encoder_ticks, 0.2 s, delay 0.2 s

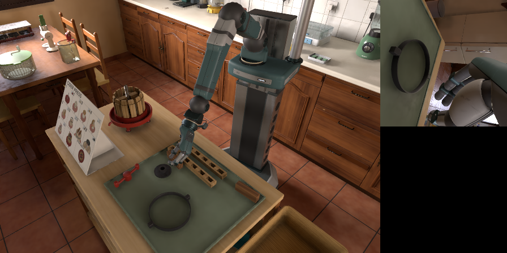R joints -4 51 95 -18 -57, 745 31 979, 47 -47 -75, 69 72 -2, 18, tips 15 31 124, 21 63 126, 4 64 125. Torso joints 748. Base. Camera 1251 532 1715, -61 -49 -63, -61 79 -2
2000,2625,3125,1843,1405,18,15,31,124,21,63,126,4,64,125,748,0,0,2048

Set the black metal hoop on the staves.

1921,2750,3027,1815,1408,18,14,30,124,21,63,125,4,63,125,748,0,0,2048
